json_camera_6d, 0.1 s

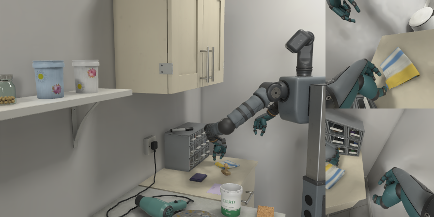R 574 147 1979, -14 99 7, -47 -13 88, 20, tips 15 23 124, 15 71 126, 6 43 75, -10 40 66, -21 39 60. L 323 289 1937, -15 92 37, -82 10 -56, 20, tips 15 -22 124, 15 -72 126, 7 -43 73, -10 -39 65, -22 -40 59. Camera 621, -1 -99 -15
{"right": {"position": [0.574, 0.147, 1.979], "rotation": [-0.873, -0.096, -0.477, -0.465, -0.126, 0.876], "gripper": 0.020, "thumb": [0.015, 0.023, 0.124], "index": [0.015, 0.071, 0.126], "middle": [0.006, 0.043, 0.075], "ring": [-0.010, 0.040, 0.066], "little": [-0.021, 0.039, 0.060]}, "left": {"position": [0.323, 0.289, 1.937], "rotation": [0.552, 0.383, -0.740, -0.821, 0.095, -0.563], "gripper": 0.020, "thumb": [0.015, -0.022, 0.124], "index": [0.015, -0.072, 0.126], "middle": [0.007, -0.043, 0.073], "ring": [-0.010, -0.039, 0.065], "little": [-0.022, -0.040, 0.059]}}

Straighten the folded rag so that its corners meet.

{"right": {"position": [0.574, 0.147, 1.980], "rotation": [-0.873, -0.096, -0.477, -0.465, -0.127, 0.876], "gripper": 0.020, "thumb": [0.015, 0.023, 0.124], "index": [0.015, 0.071, 0.125], "middle": [0.006, 0.044, 0.075], "ring": [-0.010, 0.040, 0.066], "little": [-0.021, 0.039, 0.059]}, "left": {"position": [0.324, 0.283, 1.936], "rotation": [0.553, 0.382, -0.740, -0.821, 0.096, -0.563], "gripper": 0.020, "thumb": [0.015, -0.023, 0.124], "index": [0.015, -0.071, 0.125], "middle": [0.007, -0.044, 0.074], "ring": [-0.010, -0.040, 0.066], "little": [-0.021, -0.039, 0.059]}}
